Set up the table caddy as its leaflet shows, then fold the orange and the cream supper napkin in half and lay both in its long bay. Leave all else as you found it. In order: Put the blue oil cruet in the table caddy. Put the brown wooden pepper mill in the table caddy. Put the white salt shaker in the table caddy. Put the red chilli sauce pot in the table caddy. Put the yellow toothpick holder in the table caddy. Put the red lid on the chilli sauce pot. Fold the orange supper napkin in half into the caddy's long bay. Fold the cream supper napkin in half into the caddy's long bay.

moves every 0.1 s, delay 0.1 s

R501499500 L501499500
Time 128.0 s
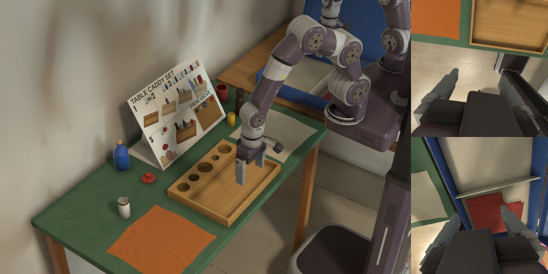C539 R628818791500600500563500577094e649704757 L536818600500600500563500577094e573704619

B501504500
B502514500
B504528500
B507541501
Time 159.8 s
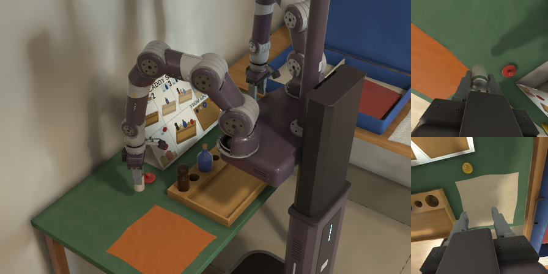C539 R553832727500600500559500580055e561707715 L448847632500600499500501600037e469723624

L539494537501489500500
L540497536501489499500
L540499534501489499500
L542501530500490499500
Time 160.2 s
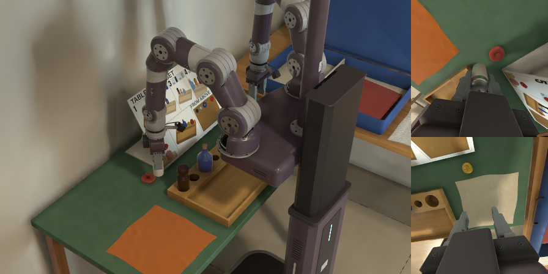C539 R553832727500600500559500580055e561707715 L465846648500600500483500599037e479721637

L543501525500490500500
L540502515501491500500
L537504504501494499500
L533505493500496499500
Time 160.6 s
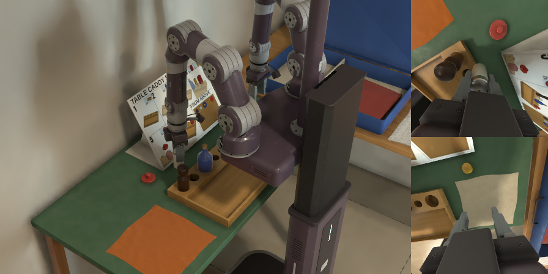C539 R553832727500600500560500580055e561707715 L482847655500600500471500596037e489721646

L528506486500497500500
L520507487
L513507491
L506505495
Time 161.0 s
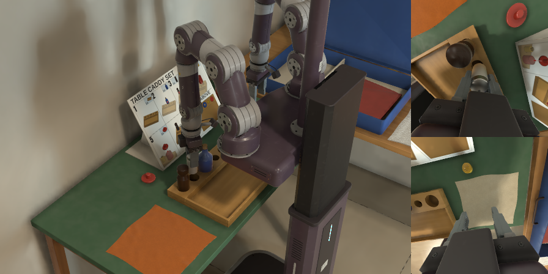C539 R553832727500600500560500580055e561707715 L491850650500600500469500595037e493723648

L502501498
hold
hold
hold
hold
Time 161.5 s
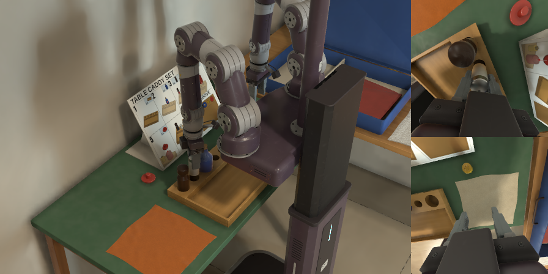C539 R553832727500600500560500580055e561707715 L492851650500600500469500595037e493724648

L500500499
hold
hold
hold
L500505498
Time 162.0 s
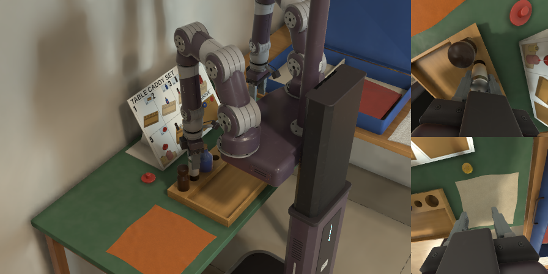C539 R553832727500600500560500580055e561707715 L492851650500600500469500595037e493724648

L500510498
L501509499
L501506499
L501505499
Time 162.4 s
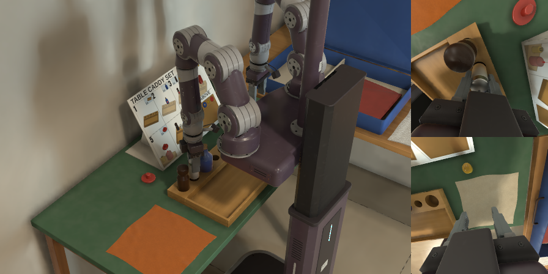C539 R553832727500600500560500580055e560707715 L492855650500600500469500595037e491728650

L500505499
L500507499
L500509499
L500510499
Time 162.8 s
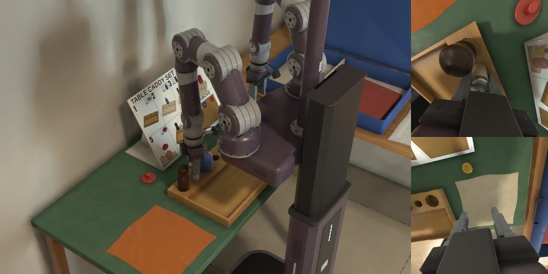C539 R553832727500600500560500580055e561707715 L491859650500600500469500595037e490732651

L501509499
L501506499
L501504499
hold
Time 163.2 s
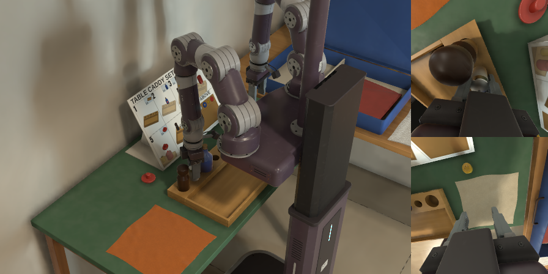C539 R553832727500600500560500580055e561707715 L492862650500600500469500595037e490735652

hold
L500501499500500500511
hold
hold
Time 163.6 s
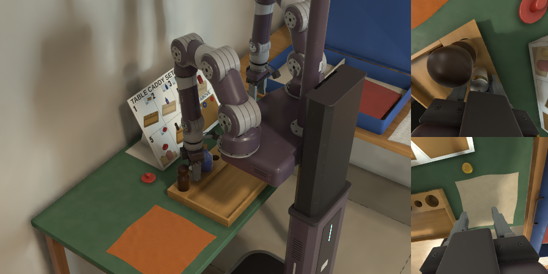C539 R553832727500600500560500580055e561707715 L491863650500600500469500595048e489736652

L501499499
R500500500 L501497499
R497502507 L501488499
R492505516500500500507 L501479499
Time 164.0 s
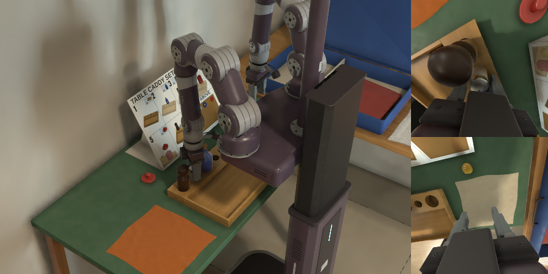C539 R552833729500600500560500580055e560708716 L492860650500600500469500595048e490733652

R488509524 L502473496
R484512531500500500507 L503469492
R481513537 L505466486500503500500
R479514540501500500508 L505465479500506500500
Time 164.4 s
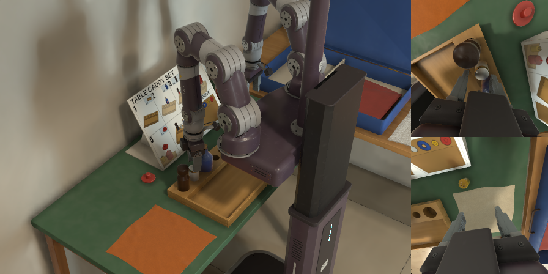C539 R545838743501600499559500580069e556715723 L493847647500600500470500596048e494720645

R479514541 L496469471500510499500
R479514541 L484474466500514499500
R478515541 L473480462499517500500
R478515540 L466486461499518500500
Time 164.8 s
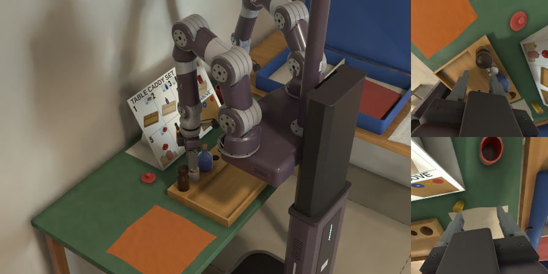C539 R536845761501600499559500580077e552727732 L487836633500600501490499599048e491709629

R478515541 L462489462499519500500
R478515540501500501503 L460491463499518500500
R481513534 L460493465499517500500
R485510528 L462495467499516501500e482499471
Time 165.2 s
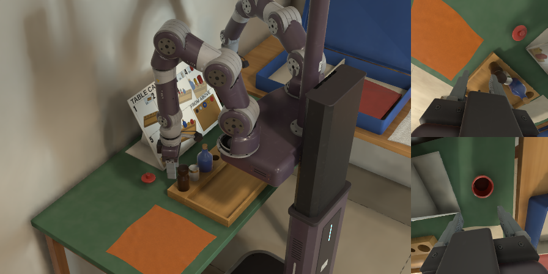C539 R526851778500600499559501580080e549742739 L471833617501600501517499598048e476706614

R488507521 L463496467499514501500
R491505516 L463495468500513500500
R495503510 L468497471500509500500
R498501504 L475500476500504501500
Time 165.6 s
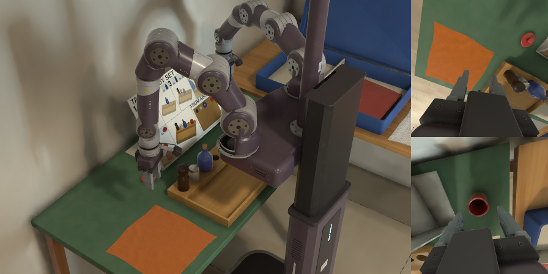C539 R522854786500600499559501581080e548751741 L455832604501600501535499594048e473707602

L485501485499502501500
hold
L500499498
hold
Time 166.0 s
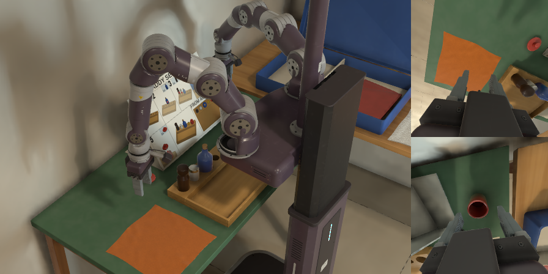C539 R522854786500600500559500581080e548751741 L451832600500600500537500593048e471708600

hold
R499504499
R497510498
R497515498
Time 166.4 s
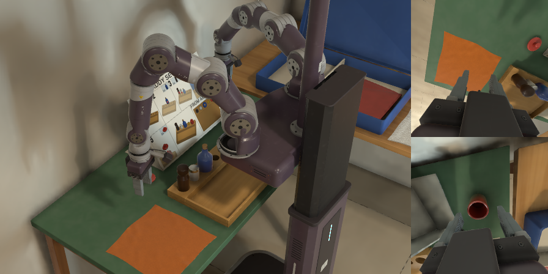C539 R521856786500600500559500581080e547753741 L451832600500600500537500593048e471708600

R499519499
R500518499
R501513499500500500460
R501507500500500500460
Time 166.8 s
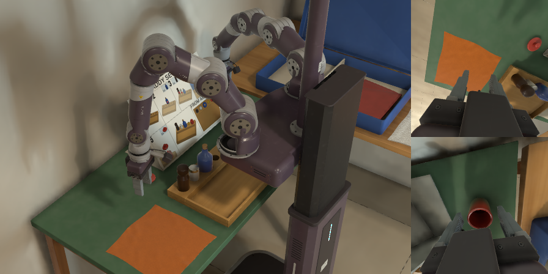C539 R520864785500600499559500581063e546760742 L451832600500600500537500593048e471708600

R501503500501500500460
R501502500501500500490
R501502500500500500490
R501502500500500500490
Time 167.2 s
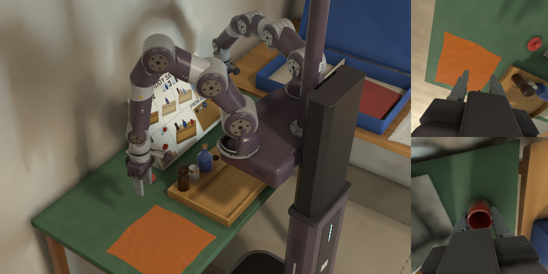C539 R520864785500600499559500581052e546761742 L451832600500600500537500593048e471708600

hold
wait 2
R502494498
R503485496
R506473489
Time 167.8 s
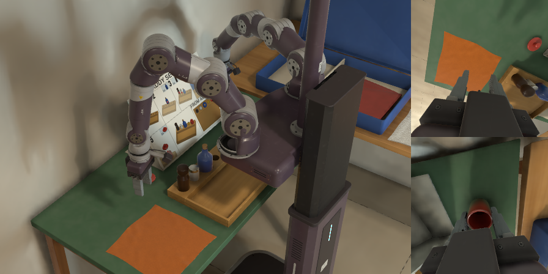C539 R521863785500600500559500581052e546757741 L451832600500600500537500593048e471708600

R511467478
R514466468
R516469460
R515477453
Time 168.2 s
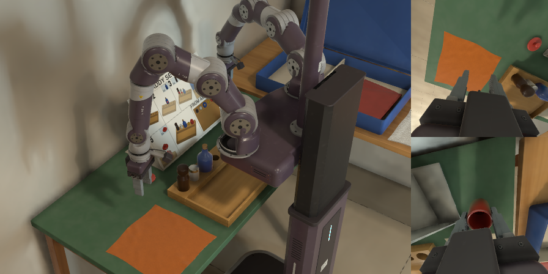C539 R525850775500600501559499581052e548736736 L451832600500600500537500593048e471708600

R513485449
R510491448e496474481 Le501500500
R507495446499500500500
R504499445
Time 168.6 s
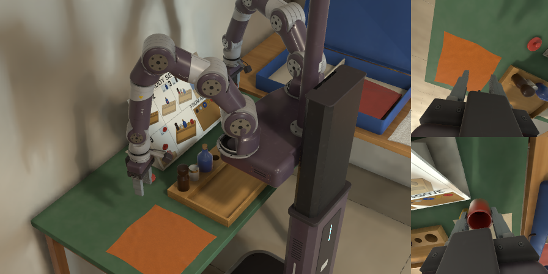C539 R530845753500600501559499580052e547724726 L451832600500600500537500593048e472708600

R500501445
R497502445
R494503445
R492504446
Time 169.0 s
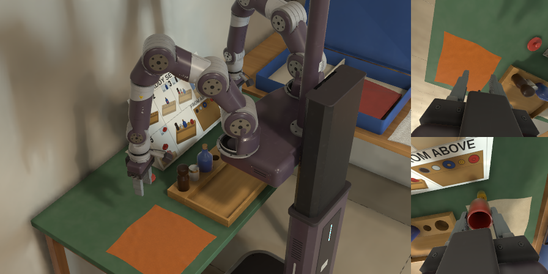C539 R529845729500600501559499580052e541721715 L451832600500600500537500593048e472708600

R491505446
R491506447
R491507449e484507461 Le500499500
R492507455e492508460 Le499500500
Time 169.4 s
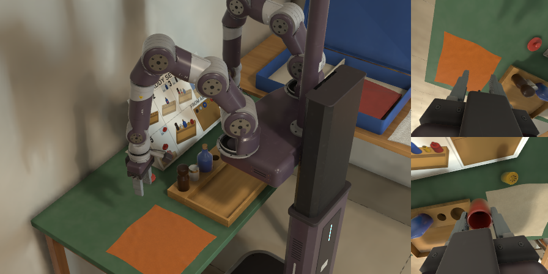C539 R525848705500600500559500580052e531723699 L451832600500600500537500593048e472708600

R492506462e496507465 L501499500
R493504473e500506474 Le500501500
R496504484
R498502493
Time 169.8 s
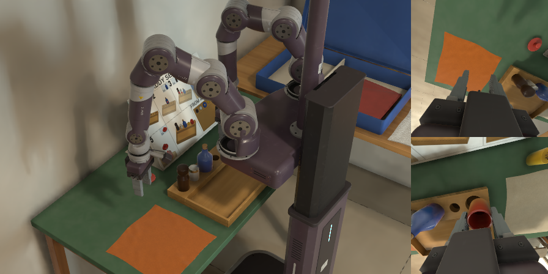C539 R522852691500600500559500580052e530726688 L451832600500600500537500593048e472708600

R500500498
hold
hold
R498505499
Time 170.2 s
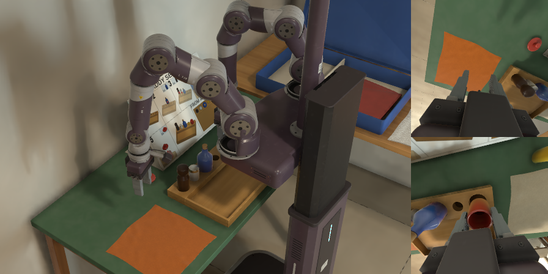C539 R522852690500600500559500580052e530726687 L451832600500600500537500593048e472708600

R497510499
R498509500
R500506501
R502505500
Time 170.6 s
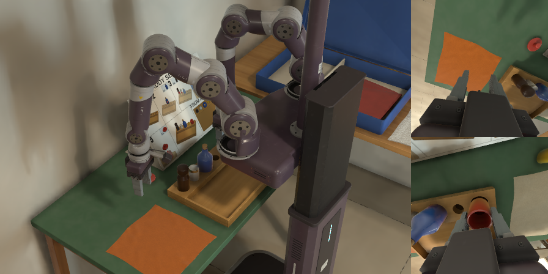C539 R520856689501600500559500581052e529730687 L451832600500600500537500593048e472708600

R501505500
R501507500
R501509500
R501510500
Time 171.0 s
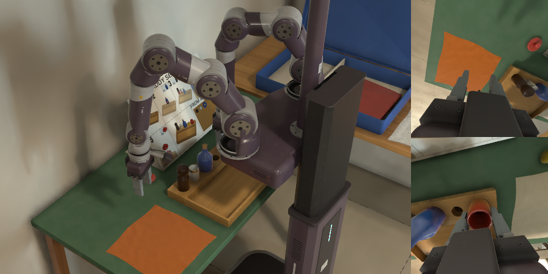C539 R520859689500600500559500581052e529734687 L451832600500600500537500593048e472708600

R502509500
R502506500
R501504500
hold
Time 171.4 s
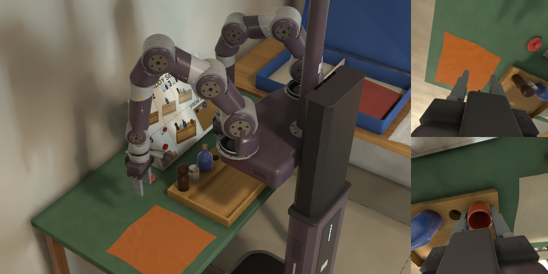C539 R520863689500600500559500581052e529737687 L451832600500600500537500593048e472708600

hold
hold
R501502500500500500511
hold
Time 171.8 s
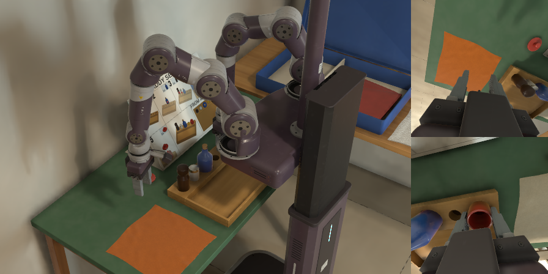C539 R520863689501600500559500581053e529737687 L451832600500600500537500593048e472708600

hold
hold
R502497500
R502490500
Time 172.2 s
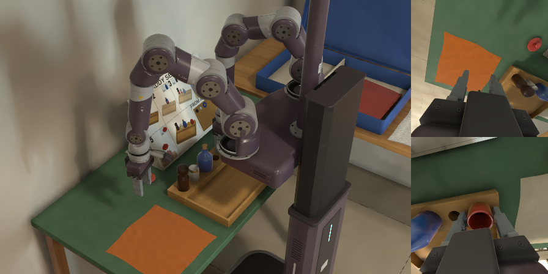C539 R520864689501600500559500581063e529737687 L451832600500600500537500593048e472708600

R501482501
R502477505
R503476510500499500497e498476509 Le500499500
R505478520500496500500e498478518 Le501500500
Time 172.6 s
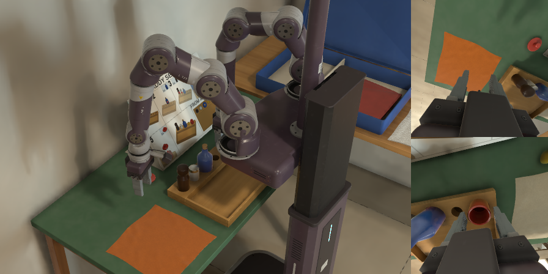C539 R520855691500600500559500581062e530728689 L451832600500600500537500593048e472708600

R508482530500492500500e501483527 Le502500500
R510490537500488500500
R511496542500485500496
R512501544500484500500e516503533 Le500499500
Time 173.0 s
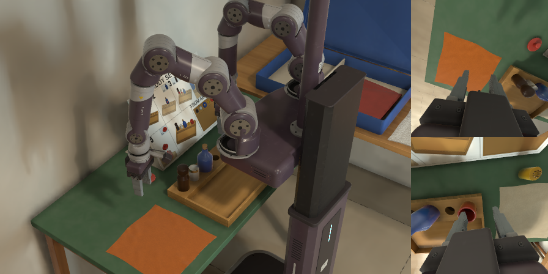C539 R523849704500600500547500588056e533723702 L451832600500600500537500593048e472708600

R511503544500484500500e517507531
R510505544500484500500e516509531
R510507544500484500500e514511531
R510508541500486500500e514511526 Le499500500
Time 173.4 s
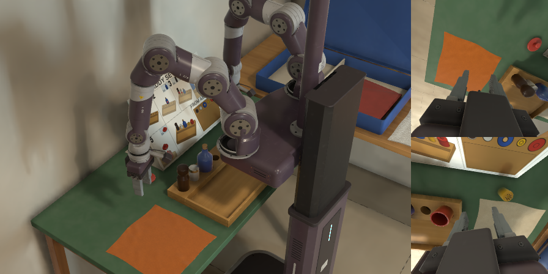C539 R527851723500600499524501597056e539726716 L451832600500600500537500593048e472708600

R509507536501490500500
R507506527501494500500
R505504519
R504502509
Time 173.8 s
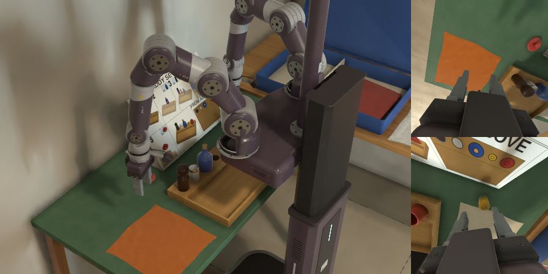C539 R530854737500600499512501599056e543730723 L451832600500600500537500593048e472708600

hold
R501499500
hold
R500501500
